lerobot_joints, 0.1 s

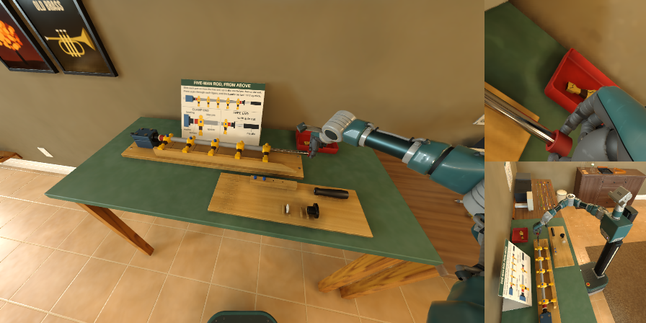R joints 95 56 -103 87 64 -56 53, 657 -300 74, 0 -1 -100, 98 -19 0, 11, tips 16 28 125, 15 65 125, 6 44 69, -10 41 61, -22 40 55. Torso joints 655. Base. Head 0 44. Camera 136 -5 530, 72 0 -70, 0 -100 0
{"j1.pos": 95.3, "j2.pos": 55.7, "j3.pos": -103.3, "j4.pos": 87.3, "j5.pos": 63.6, "j6.pos": -56.0, "j7.pos": 53.1, "grip.pos": 12, "thumb_x.pos": 15.8, "thumb_y.pos": 27.8, "thumb_z.pos": 124.6, "index_x.pos": 15.1, "index_y.pos": 65.0, "index_z.pos": 125.4, "middle_x.pos": 6.4, "middle_y.pos": 43.6, "middle_z.pos": 68.7, "ring_x.pos": -10.3, "ring_y.pos": 41.0, "ring_z.pos": 60.7, "little_x.pos": -21.7, "little_y.pos": 40.0, "little_z.pos": 55.0, "t1.pos": 654.6, "forward.pos": 0.0, "left.pos": 0.0, "turn_left.pos": 0.0, "pan.pos": -0.1, "tilt.pos": 44.0}

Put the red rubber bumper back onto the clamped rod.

{"j1.pos": 94.9, "j2.pos": 52.7, "j3.pos": -102.7, "j4.pos": 87.8, "j5.pos": 61.8, "j6.pos": -58.0, "j7.pos": 56.5, "grip.pos": 0, "thumb_x.pos": 16.8, "thumb_y.pos": 34.5, "thumb_z.pos": 123.1, "index_x.pos": 15.5, "index_y.pos": 58.5, "index_z.pos": 123.9, "middle_x.pos": 6.3, "middle_y.pos": 43.5, "middle_z.pos": 68.9, "ring_x.pos": -10.5, "ring_y.pos": 41.2, "ring_z.pos": 60.7, "little_x.pos": -21.2, "little_y.pos": 39.9, "little_z.pos": 55.3, "t1.pos": 654.6, "forward.pos": 0.0, "left.pos": -0.1, "turn_left.pos": 0.0, "pan.pos": -0.1, "tilt.pos": 44.0}
